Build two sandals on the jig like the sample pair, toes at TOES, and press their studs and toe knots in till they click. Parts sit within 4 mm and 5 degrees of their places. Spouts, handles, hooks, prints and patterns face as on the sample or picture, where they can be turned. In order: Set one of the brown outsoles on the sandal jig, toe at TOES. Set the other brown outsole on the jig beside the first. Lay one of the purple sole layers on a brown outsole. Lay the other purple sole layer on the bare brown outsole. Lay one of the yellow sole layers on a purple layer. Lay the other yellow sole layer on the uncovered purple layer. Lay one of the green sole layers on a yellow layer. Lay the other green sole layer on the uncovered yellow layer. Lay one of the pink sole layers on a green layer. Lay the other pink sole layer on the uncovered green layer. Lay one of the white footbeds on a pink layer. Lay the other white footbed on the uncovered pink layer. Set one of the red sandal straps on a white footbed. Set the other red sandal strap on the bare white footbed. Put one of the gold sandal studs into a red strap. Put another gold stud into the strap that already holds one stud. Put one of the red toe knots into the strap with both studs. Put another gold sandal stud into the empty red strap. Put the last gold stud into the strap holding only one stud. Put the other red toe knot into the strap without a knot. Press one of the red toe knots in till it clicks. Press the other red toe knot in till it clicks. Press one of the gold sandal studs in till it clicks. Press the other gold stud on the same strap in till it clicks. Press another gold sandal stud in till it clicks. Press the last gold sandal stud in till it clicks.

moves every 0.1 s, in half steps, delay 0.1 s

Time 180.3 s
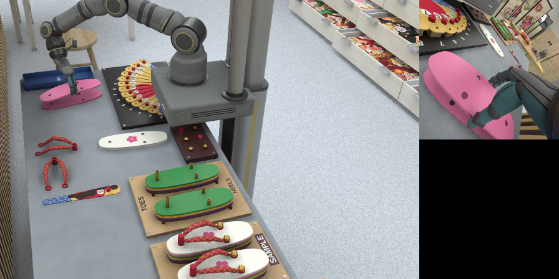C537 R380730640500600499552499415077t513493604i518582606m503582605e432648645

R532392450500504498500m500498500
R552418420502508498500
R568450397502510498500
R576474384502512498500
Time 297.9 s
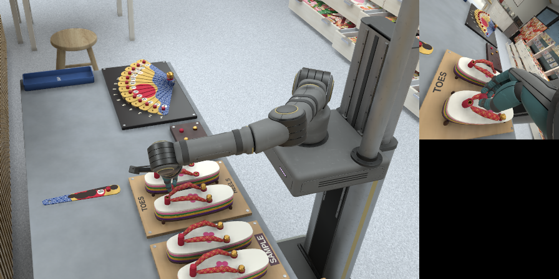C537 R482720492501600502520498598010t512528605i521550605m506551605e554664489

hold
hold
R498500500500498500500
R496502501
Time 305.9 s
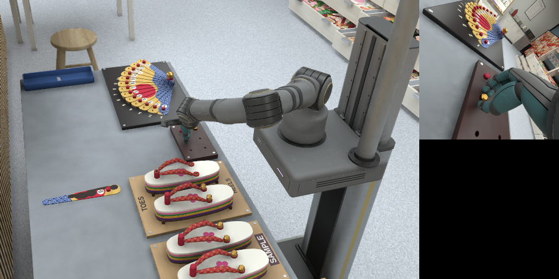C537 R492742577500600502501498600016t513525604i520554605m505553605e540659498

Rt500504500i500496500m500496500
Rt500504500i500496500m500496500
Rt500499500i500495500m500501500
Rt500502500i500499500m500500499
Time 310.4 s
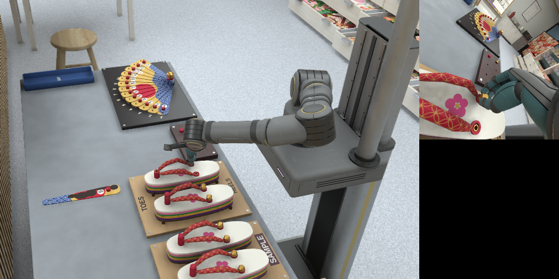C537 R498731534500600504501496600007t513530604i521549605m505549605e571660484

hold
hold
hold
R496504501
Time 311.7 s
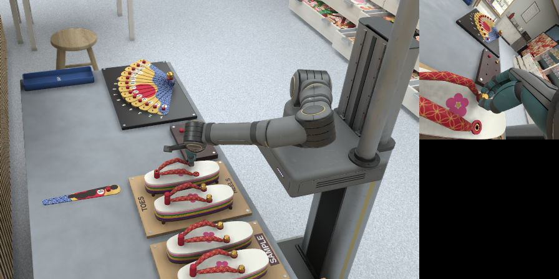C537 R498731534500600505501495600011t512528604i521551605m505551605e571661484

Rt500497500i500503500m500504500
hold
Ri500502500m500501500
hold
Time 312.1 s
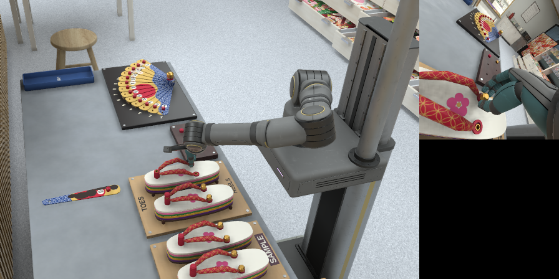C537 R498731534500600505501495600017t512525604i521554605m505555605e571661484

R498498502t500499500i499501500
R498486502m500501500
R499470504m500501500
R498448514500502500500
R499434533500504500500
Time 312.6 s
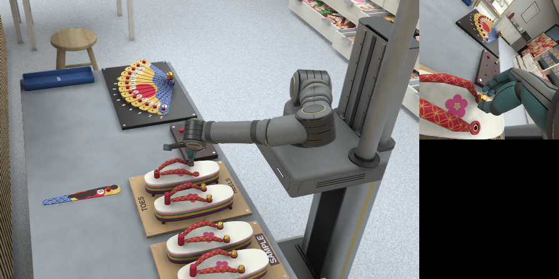C537 R498728535500600505501495600019t512524604i520555605m505555605e572659485

R499436569498508500500
R501452603498512500500e462474512
R501472630498516500500e438480518
R502486644498518500500e423488523
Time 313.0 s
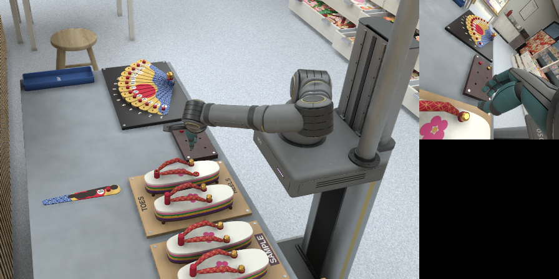C537 R498720544500600504506496600019t512524604i520555605m505555605e570655486

R502496648498520500500
R505498651498518500500
R505500651500518500500
R505504649500518500500
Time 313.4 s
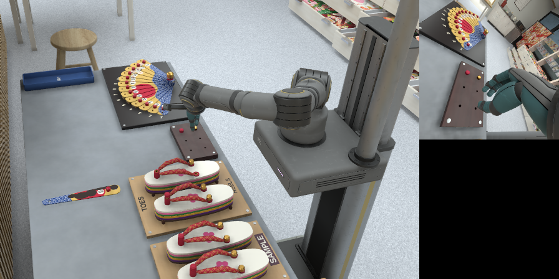C537 R498719567500600502516498599019t512524604i520555605m505555605e557653490

R503520641500518500500
R501540630498516500500
R502566599498512500500
R501584567500508500500
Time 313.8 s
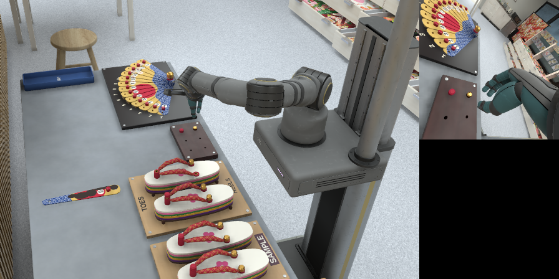C537 R499722588501600502525498597019t512524604i520555605m505555605e541652500

R502584534
R500570514e476538512
R501544506e488526504
hold
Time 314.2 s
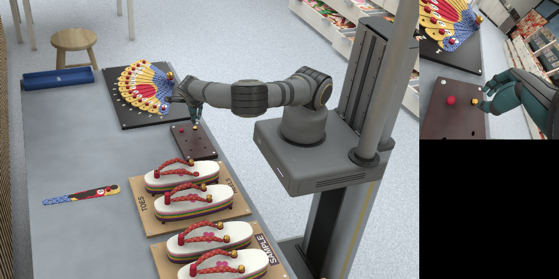C537 R499735594501600502527498596019t512524604i520555605m505555605e532658506

hold
hold
hold
R500514498
R500526498
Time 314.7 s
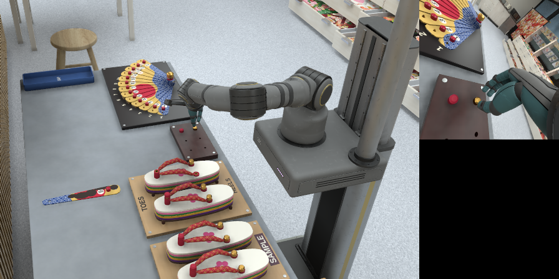C537 R499736595501600502527498596019t512524604i520555605m505555605e532659507

R500534498
R500530500500502502500
R500522500
hold
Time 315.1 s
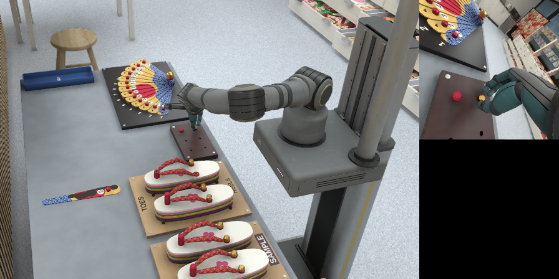C537 R499741594500600502527498596019t512524604i520555605m505555605e531661507

R500504500500500500500
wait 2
Rt501499500
Rt500502500i500497500m500498500
Rt500504500i500494500m500496500
R498500502m500496500
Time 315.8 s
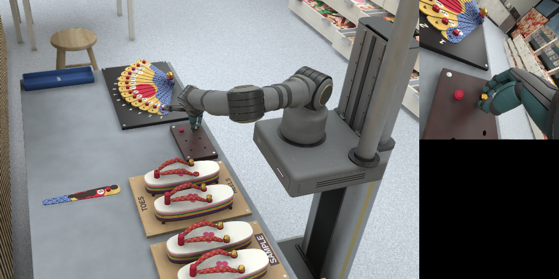C537 R499742594500600502528498596015t513525604i520552606m505554605e531661507

Rt500504500i500494500m500495500
Ri500497500m500495500
Rt501500500i500499499m500495500
Rt501503499i499497499m500500499
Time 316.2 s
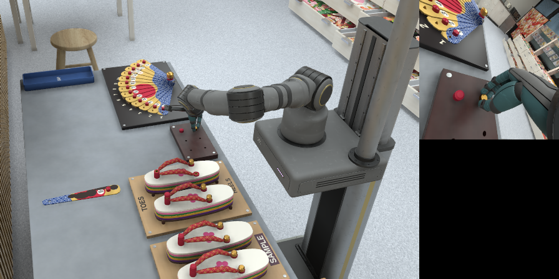C537 R499742594500600502528498596010t512526605i520549606m505549606e531661507

Rt501506499i499496499m500500499
R500500500
R500488500
R500474500
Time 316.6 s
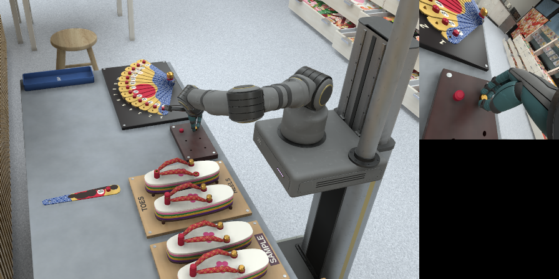C537 R499742594500600502528498596010t512527605i520548606m505550605e531661507

R500450500
R500428500
R500404490500496500500
R500392474500494500500e546452470
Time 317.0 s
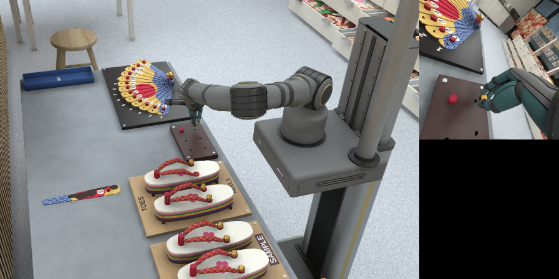C537 R499732594500600502527498596010t512527605i520548606m505550605e533656506

R502402437500484500500e571456452
R504424402500476500500e597464435
R505456373500470498500e612474431
R507478357500466498500e623486433
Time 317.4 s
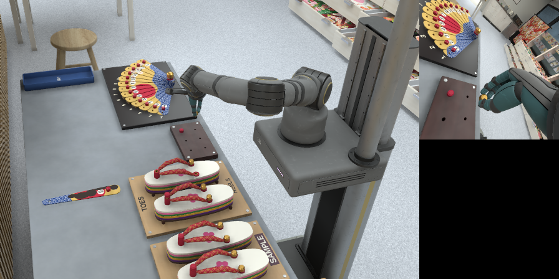C537 R499719582500600502517498599010t512527605i520548606m505550605e546650497

R506492351500464498500e626496440
R505498347500462500500
R507500347500462500500
R505500347498462500500
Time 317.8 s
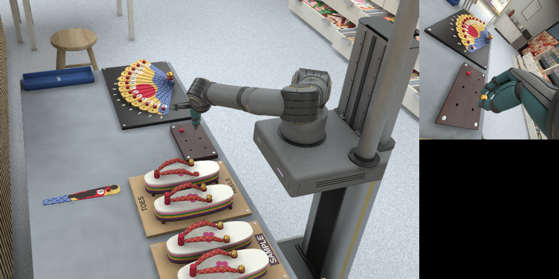C537 R500718558499600503497497600010t512527605i520548606m505550605e566649488

R507500349498464498500
R506504351498464498500
R505516361500466498500
R504530378500470500500
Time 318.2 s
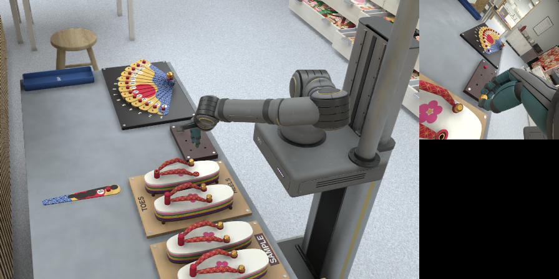C537 R501718538499600502480498598010t512527605i520548606m505550605e578650487

R504542412500478500500
R501546447e517524493
R500534476e505520495
R499520492
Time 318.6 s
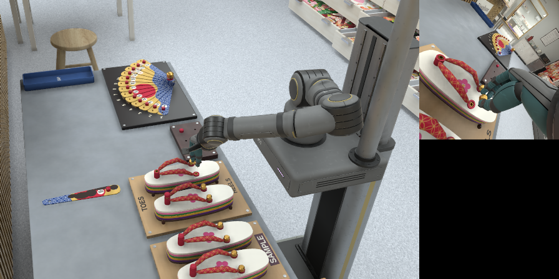C537 R501725524499600503469497595010t512527605i520548606m505550605e586654485

R498508498
hold
hold
hold
R498508502
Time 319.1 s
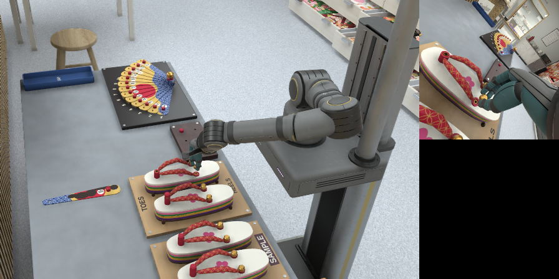C537 R501726523499600502469498595010t512527605i520548606m505550605e586654485

R498516500498500498500
R498518500
R498516500
R500514500
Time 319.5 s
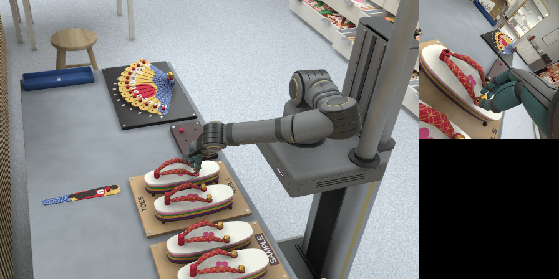C537 R501728523500600501469499595010t512527605i520548606m505550605e585655485

R500512502
hold
R498504502
hold
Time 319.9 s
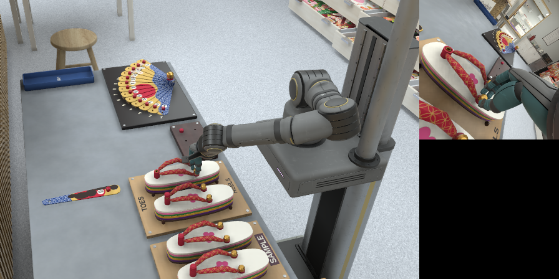C537 R501730523500600501469499595010t512527605i520548606m505550605e584655485

hold
Rt501510497i499495498m500496499
Rt501516494i498491497m500493497
R498504500502500502500t502520492i498490496m500492496
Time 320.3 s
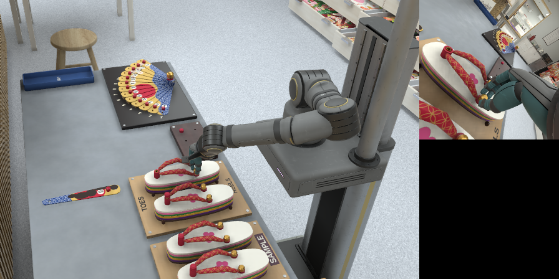C537 R501730523500600501469499595009t512528605i520548606m505549605e584655485

R500508500
R500512500504500501500t503518493i498490496m499491496
R500514500504500501500
R500514500
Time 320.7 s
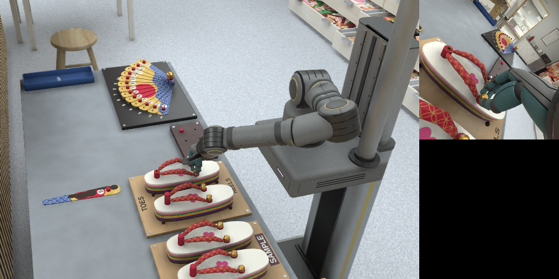C537 R501731523499600503469497595007t512530604i521547605m505550605e585657485

hold
hold
hold
R498504500
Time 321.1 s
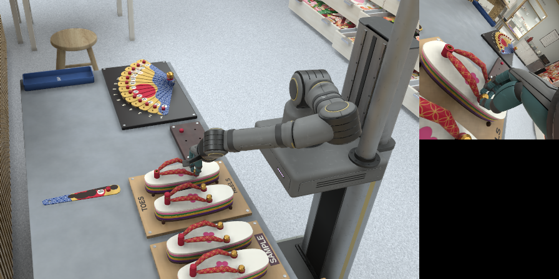C537 R502731523498600504469496595006t512530604i521547605m505550605e585657484

R498502500
hold
hold
hold
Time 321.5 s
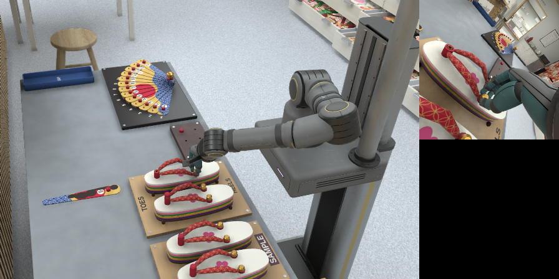C537 R501731523498600504469496595006t512530604i521547605m505550605e585657484

Rt502509497i498495498m500495498
Rt500499500i500499500m500499500
Ri500501500m500501500
Rt500499500i500502500m500502500
Rt500499500i500502500m500502500
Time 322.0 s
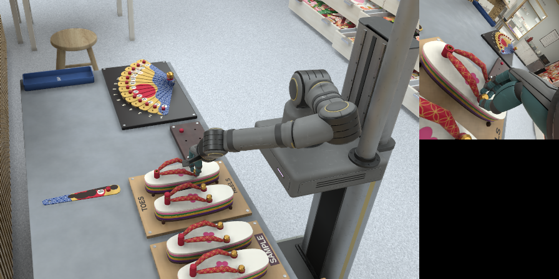C537 R501731523498600504469496595010t511528604i521549606m505551605e585657484

Rt500498500i500503500m500503500
Rt500496500i500504500m500504500
Rt500497500
Rt501498500i499504500m500501500
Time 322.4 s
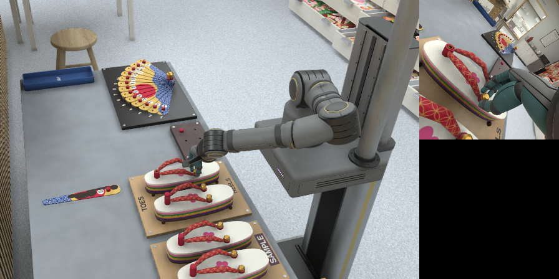C537 R501732523498600504469496595015t511526604i521552606m505554605e585657484

hold
R498492502i499501500
R498478502
R497460509
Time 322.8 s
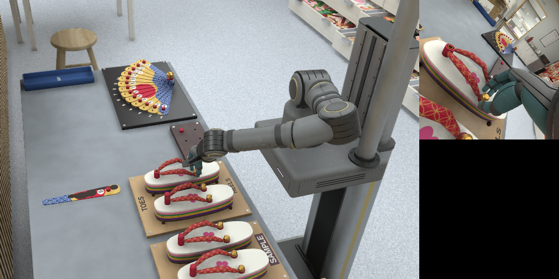C537 R501731523498600504469496595019t512524604i520555606m505556605e585657485

R495440519500502500500
R489436546500508500500
R481444578500516498500
R474462610500524498500e434484503
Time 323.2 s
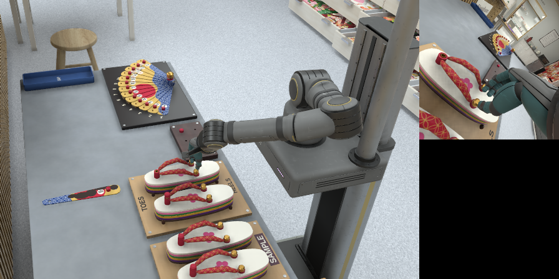C537 R501723526498600504471496595019t512524604i520555606m505555605e584652486

R471478629500528498500e412492505
R468490639498530500500
R469496643498532500500
R469500645498532500500
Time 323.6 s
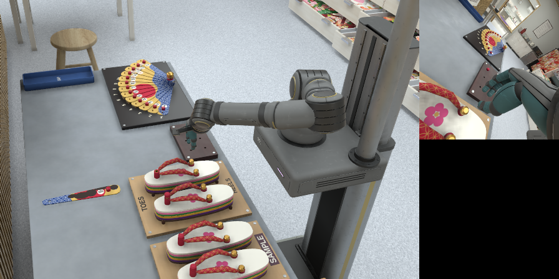C537 R496719545500600503485497599019t512524604i520555606m505555605e569651487

R469500643500532500500
R469500643500530500500
R469502643500530500500
R470512639498530500500e383520566
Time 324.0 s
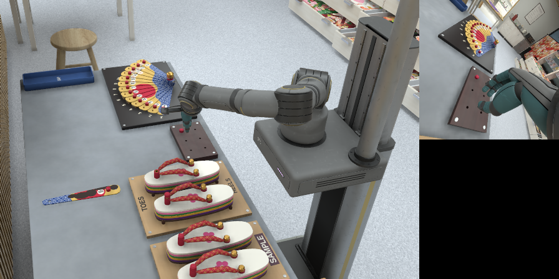C537 R492719567501600502502498600019t512524604i520555606m505555605e550651494

R471532631498528500500e388532571
R477556607500524500500
R484580576500516502500
R491586544500510502500
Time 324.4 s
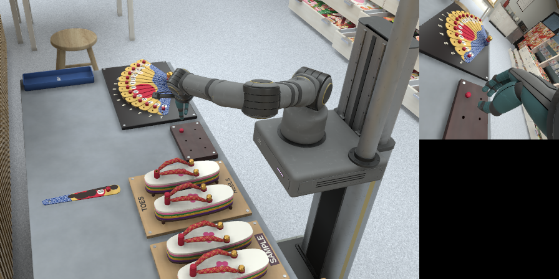C537 R488724586501600501516498599019t512524604i520555606m505555605e535656504

R495576521
R497554509
R500530502
R500514500
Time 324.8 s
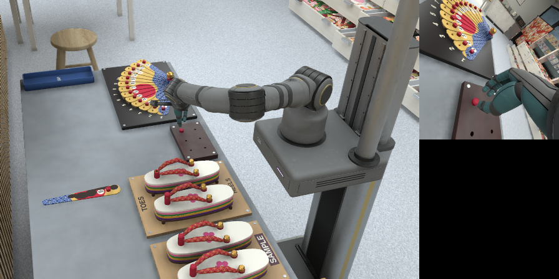C537 R487736590501600501519499598019t512524604i520555606m505555605e531661507

hold
hold
hold
R500512502
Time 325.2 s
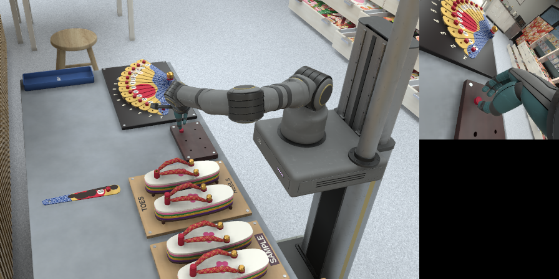C537 R487737590500600501519498598019t512524604i520555606m505555605e531661507

R502524502
R502530502
R502528500
R500520500
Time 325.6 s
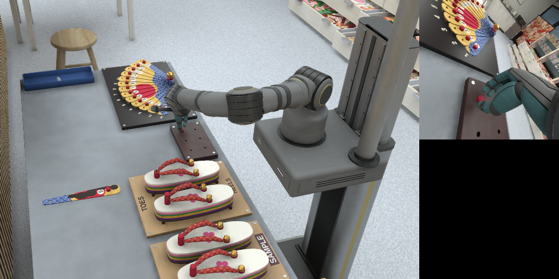C537 R487740590501600501519499598019t512524604i520555606m505555605e530663507

hold
hold
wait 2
Rt501502501i500496500m500497500
Rt501504501i500494500m500495500
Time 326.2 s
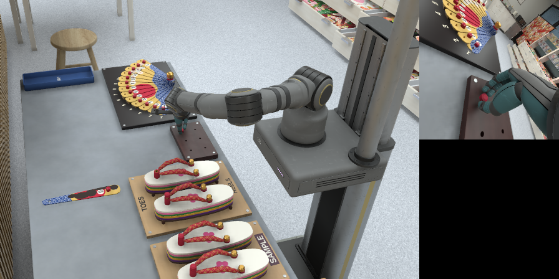C537 R487742590500600501519498598019t512524604i520555606m505555605e530664507

Ri500493499
R500500502t500506500i500493500m500495500
Rt500507499i500497500m500495500
Rt500502499i499500499m500497500
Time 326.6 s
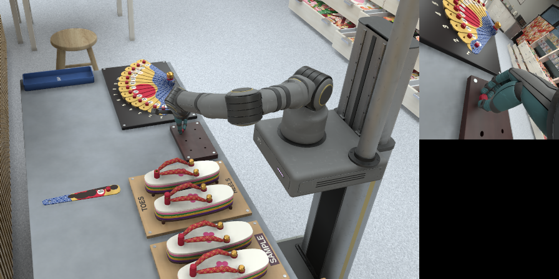C537 R487742590500600501519499598011t512526605i521549606m505551605e530664507

Rt501507498i499496498m500498499
hold
R500498500
R500488500
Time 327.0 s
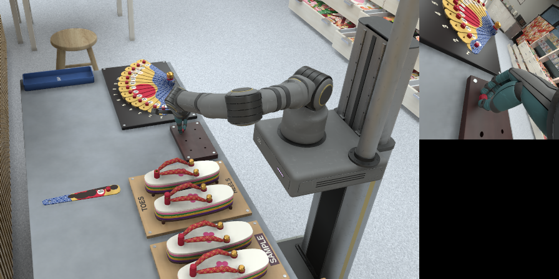C537 R487742590500600501519499598009t512527605i521548605m505549606e530664508

R500474500
R500452502
R498430500
R496406490
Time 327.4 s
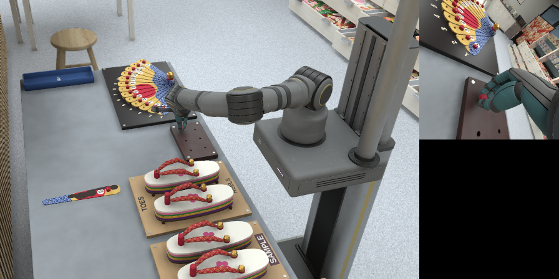C537 R487737590500600501519499598009t512527605i521548606m505550606e531660507

R494392475e533460476
R488402443e545470464
R481422410
R476452378
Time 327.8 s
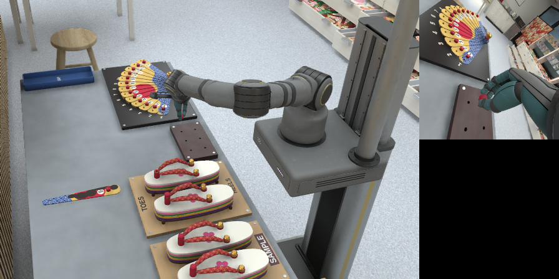C537 R486722585500600501519499598009t512527605i521548606m505550606e537655502

R471474363
R472490355
R469498353
R471500351
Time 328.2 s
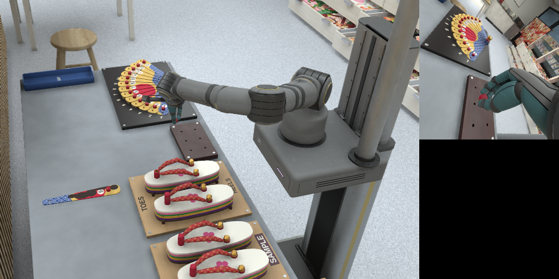C537 R482718565500600502519498598009t512527605i521548606m505550606e545656496

R469502351500500500500
R471500351e523524480
R472500355
R473504363
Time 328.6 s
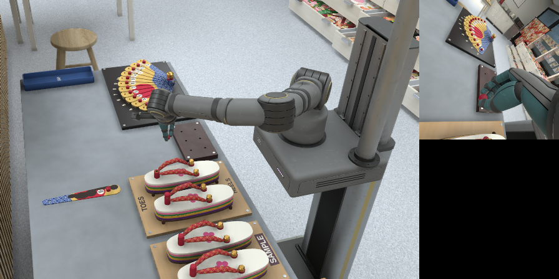C537 R477718542500600502519498598009t512527605i521548606m505550606e549659492

R475508374
R480516402
R487522431
R492520463
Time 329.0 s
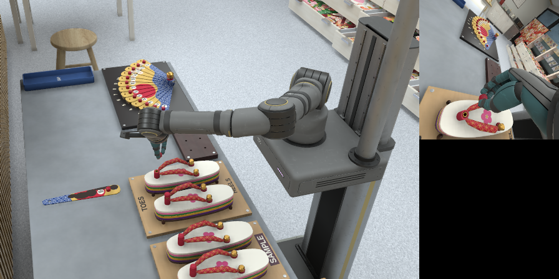C537 R473719523500600502519498598009t512527605i521548606m505550606e548662492

hold
hold
hold
hold
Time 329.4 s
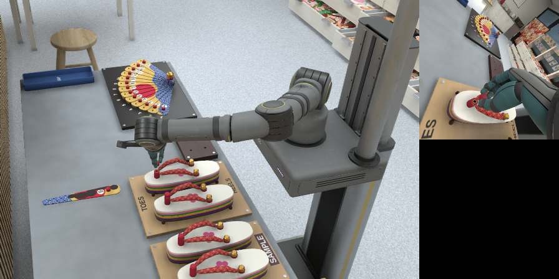C537 R473721519500600502519498598009t512527605i521548606m505550606e548663492

R498508500
R496516501i499497499m500497498
R496518501
R496516501
R498514502
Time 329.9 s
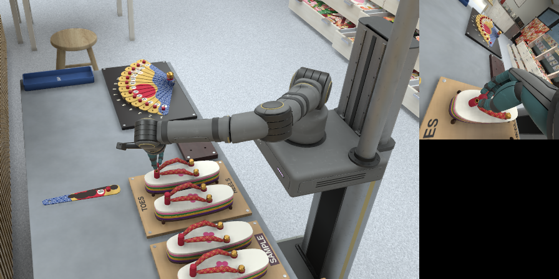C537 R472724519500600502519498598009t513527605i521548606m505549605e547664492

R500512502
R500508502
hold
hold
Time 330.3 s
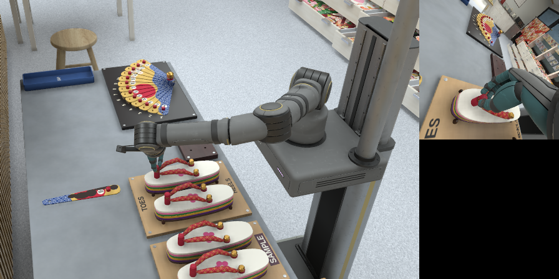C537 R472725519500600502519498598009t513527605i521548606m505549605e547665492

Rt501508498i499496499
Rt501513496i499494498m500495498
R498504500502500498500t502518494i498491497m500493497
R498510500t502521492i497489496m500491496
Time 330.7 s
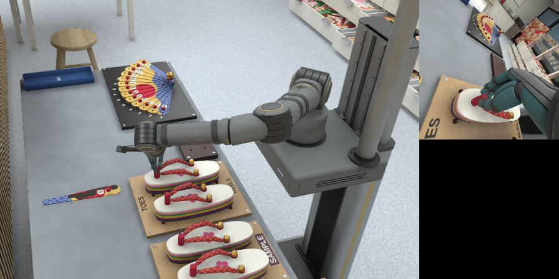C537 R472725519500600502519498598008t513528605i521548606m505549605e547665493

R500514500504500499500t502518493i497490496m499492496
R500516500504500499500t502520493m499491496
R500514498504500499500i498489496
hold
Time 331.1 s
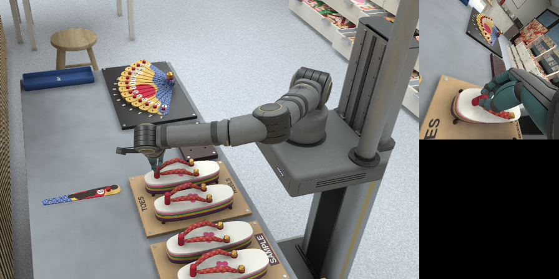C537 R472726519501600504519496598007t512529605i520548606m505549605e546666493

hold
hold
R498506500
R498502502
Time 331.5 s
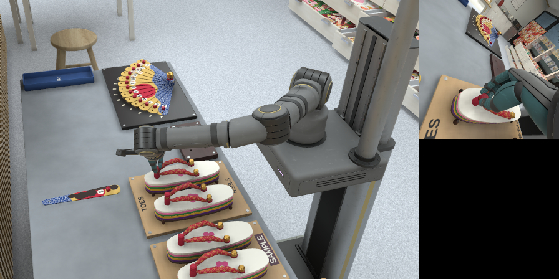C537 R472726519501600505519495598007t512529605i521548606m505549605e546667493

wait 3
Rt501510497i498495498m500495498
Rt500501500i500499500m500499500
Rt500499500i500501500m500501500
Rt500499500i500502500m500502500
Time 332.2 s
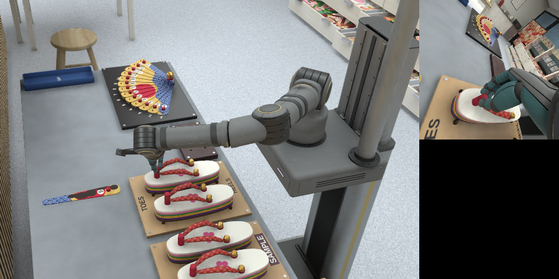C537 R472726519501600505519495598009t512528605i521549606m505550605e546666493

Rt500498500i500502500m500502500
Rt500498500i500503500m500503500
R500500500t501496499i500506499m500506500
Rt501497499i499505499m500504500
